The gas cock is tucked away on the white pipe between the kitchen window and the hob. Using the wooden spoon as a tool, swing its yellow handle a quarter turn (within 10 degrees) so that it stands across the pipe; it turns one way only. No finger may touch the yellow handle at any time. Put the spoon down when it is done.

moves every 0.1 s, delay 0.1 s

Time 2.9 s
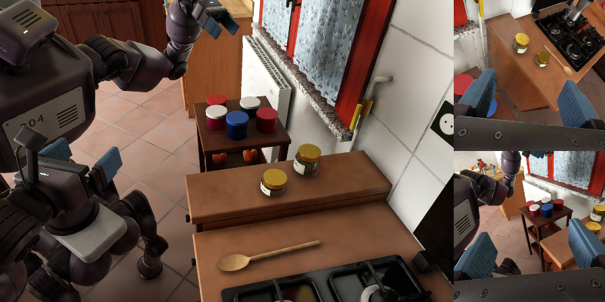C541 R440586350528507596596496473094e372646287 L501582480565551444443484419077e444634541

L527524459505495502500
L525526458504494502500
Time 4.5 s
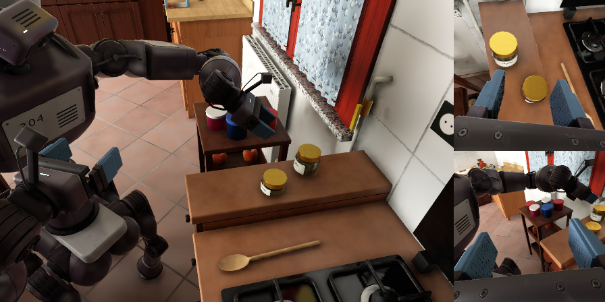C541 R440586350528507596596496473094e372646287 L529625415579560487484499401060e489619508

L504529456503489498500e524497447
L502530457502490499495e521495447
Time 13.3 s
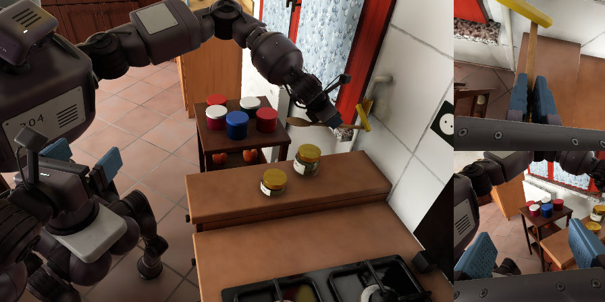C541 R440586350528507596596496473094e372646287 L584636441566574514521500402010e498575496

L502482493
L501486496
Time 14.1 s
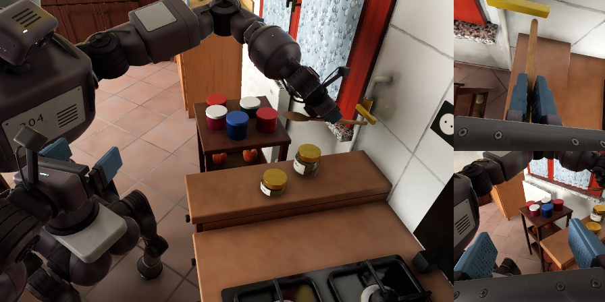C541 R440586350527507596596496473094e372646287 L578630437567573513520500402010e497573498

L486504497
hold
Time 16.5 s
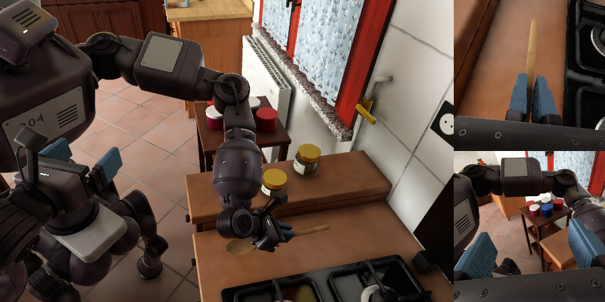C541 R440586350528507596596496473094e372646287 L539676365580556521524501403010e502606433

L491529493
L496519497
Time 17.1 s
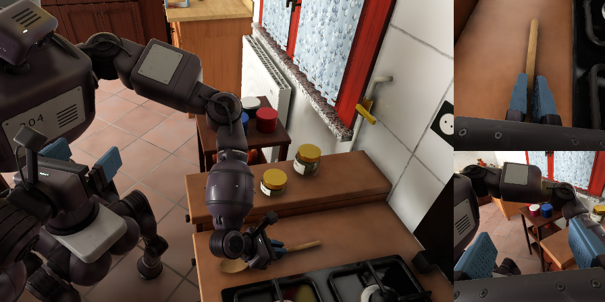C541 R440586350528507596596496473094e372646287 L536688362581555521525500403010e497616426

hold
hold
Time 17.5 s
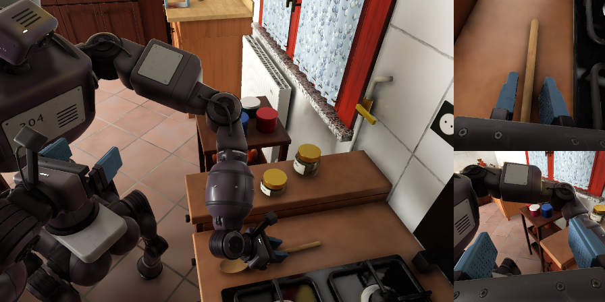C541 R440586350528507596596496473094e372646287 L536689362581555521525500403030e497617426

hold
L498489500500500500510
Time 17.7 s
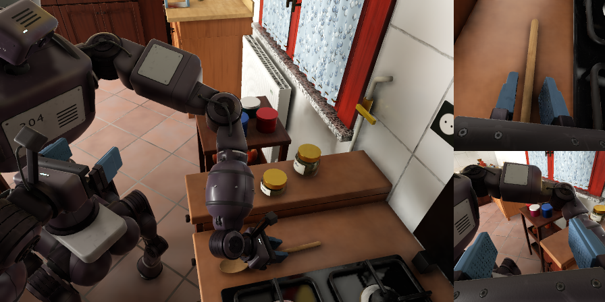C541 R440586350528507596596496473094e372646287 L536689362581555521525500403030e497617426

L495476499500500500528
L490460496e508473503
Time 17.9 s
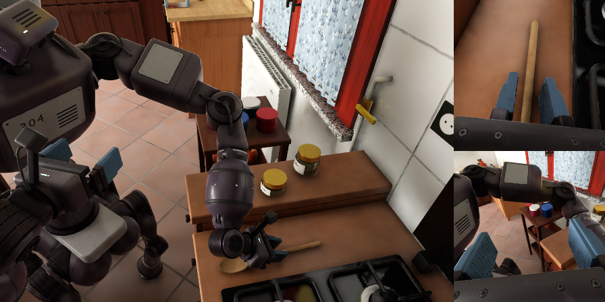C541 R440586350527507596596496473094e372646287 L535686362581555521525500403030e498616426

L484453494500500500540e508469502
L479449493500500500531e507467500
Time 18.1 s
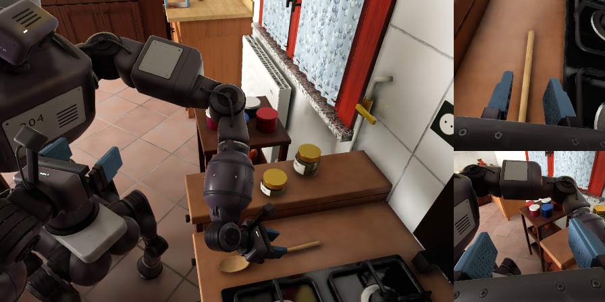C541 R440586350528507596596496473094e372646287 L532674361581555520524500403056e500607428

L476453493500499501524e504463495
L479460494e502466493
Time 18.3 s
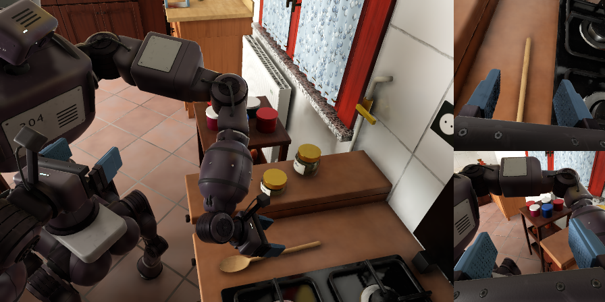C541 R440586350527507596596496473094e372646287 L527664360581555520524500403080e501600427

L485470496
L492486498
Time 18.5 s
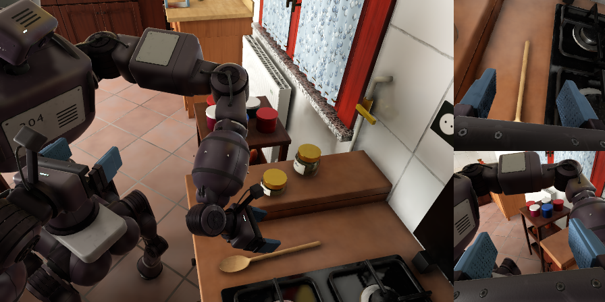C541 R440586350527506596596496473094e372646287 L524659359581555521525500403080e502596426

L498495499
hold
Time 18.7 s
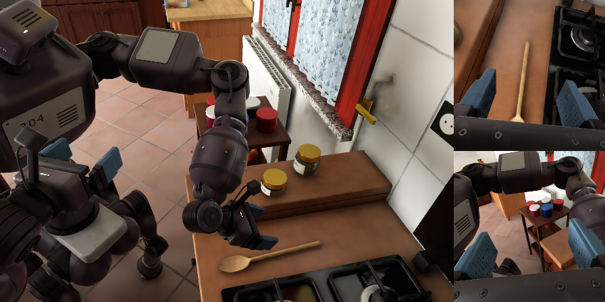C541 R440586350527507596596496473094e372646287 L523656359580556521525500403080e502594426

hold
hold
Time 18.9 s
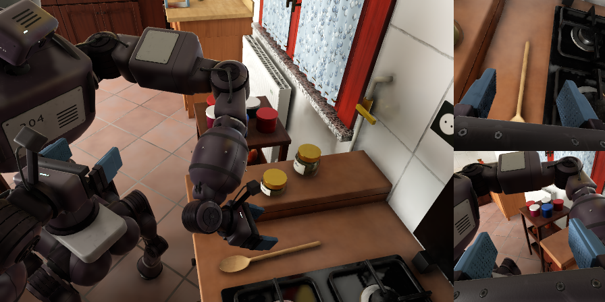C541 R440586350528507596596496473094e372646287 L522656359581555521525500403080e502594426

hold
hold
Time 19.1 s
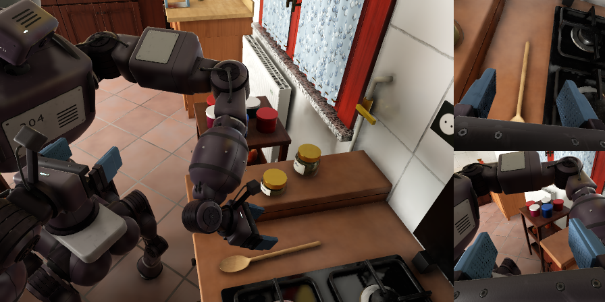C541 R440586350528507596596496473094e372646287 L522656359581555521525500403080e502594426

hold
hold
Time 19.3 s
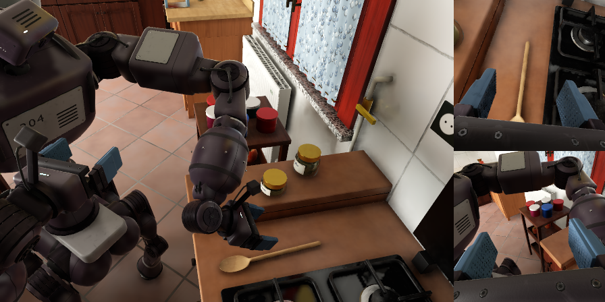C541 R440586350528507596596496473094e372646287 L522656359581555521525500403080e502594426

hold
hold
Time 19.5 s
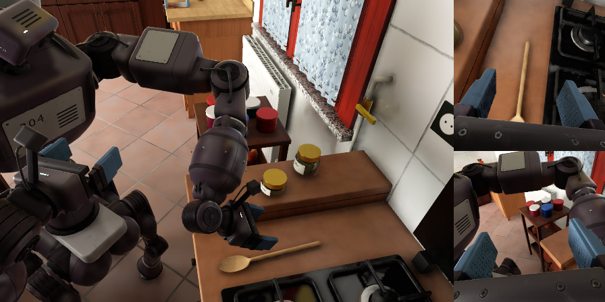C541 R440586350528507596596496473094e372646287 L522656359581555521525500403080e502594426

hold
hold
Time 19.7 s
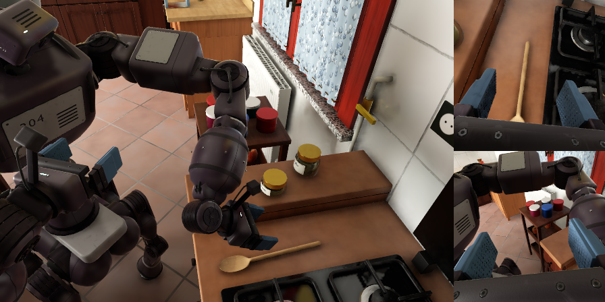C541 R440586350528507596596496473094e372646287 L522656359581555521525500403080e502594426

hold
hold
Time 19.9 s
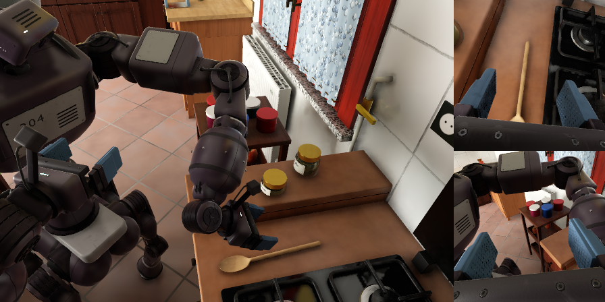C541 R440586350528507596596496473094e372646287 L522656359581555521525500403080e502594426

hold
hold
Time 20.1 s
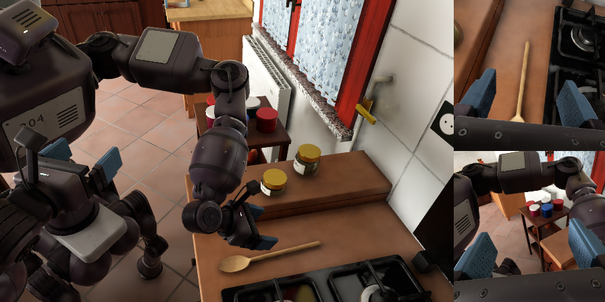C541 R440586350528507596596496473094e372646287 L522656359581555521525500403080e502594426

done
